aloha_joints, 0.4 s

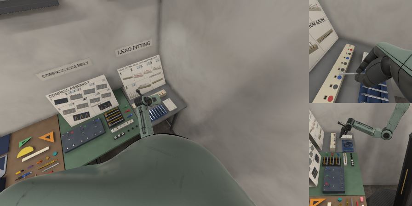R joints -27 10 95 -34 -79 86, 633 167 887, 30 21 -93, 61 -79 1, 0, tips 19 46 148, 22 65 150, 8 53 76, -14 51 68. Torso joints 721. Base. Head 14 56. Camera 99 18 1689, 54 14 -83, 25 -97 0
[-0.477, 0.167, 1.663, -0.595, -1.371, 1.497, 0.00, 0.019, 0.046, 0.148, 0.022, 0.065, 0.150, 0.008, 0.053, 0.076, -0.014, 0.051, 0.068, 0.721, 0.000, 0.000, 0.000, 0.250, 0.980]

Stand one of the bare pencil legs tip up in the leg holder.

[-0.624, -0.018, 1.841, -0.644, -1.445, 1.623, 0.00, 0.020, 0.055, 0.145, 0.024, 0.056, 0.147, 0.008, 0.054, 0.075, -0.014, 0.052, 0.068, 0.721, 0.000, 0.000, 0.000, 0.250, 0.980]
